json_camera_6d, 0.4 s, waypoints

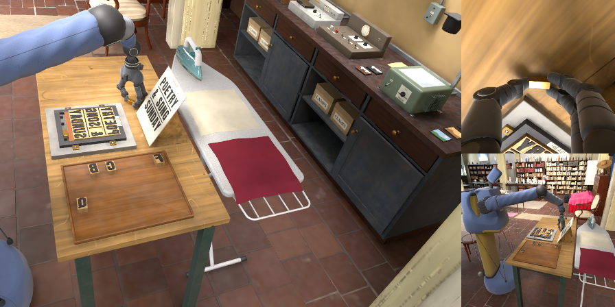R -463 -251 1755, -18 74 65, 89 41 -22, 31, tips 0 -27 176, 15 27 178, -15 27 178. Base. Camera 1917, 18 -74 -64
{"arm": {"position": [-0.463, -0.251, 1.755], "rotation": [0.427, -0.538, 0.727, 0.886, 0.409, -0.218], "gripper": 0.031, "thumb": [0.000, -0.027, 0.176], "index": [0.015, 0.027, 0.178], "middle": [-0.015, 0.027, 0.178]}, "base": [0.000, 0.000, 0.000]}

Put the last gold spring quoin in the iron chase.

{"arm": {"position": [-0.501, -0.258, 1.693], "rotation": [0.541, -0.508, 0.670, 0.829, 0.456, -0.323], "gripper": 0.016, "thumb": [0.000, -0.017, 0.174], "index": [0.015, 0.020, 0.176], "middle": [-0.015, 0.019, 0.176]}, "base": [0.000, 0.000, 0.000]}
